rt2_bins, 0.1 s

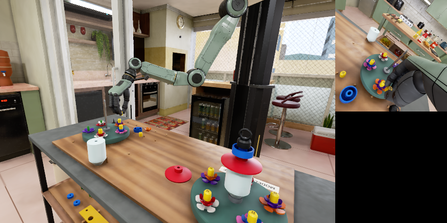R 670 -43 112, -1 0 -100, 83 55 -1, 7, tips 19 43 149, 31 69 150, 8 69 149, -13 51 68. Base. Camera 725 826 345, -33 -91 -26, -94 33 3

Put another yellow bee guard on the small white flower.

0 144 127 129 129 128 135 255 129 128 128 128 128 128 128 128 128 128 128 128 128 128 128
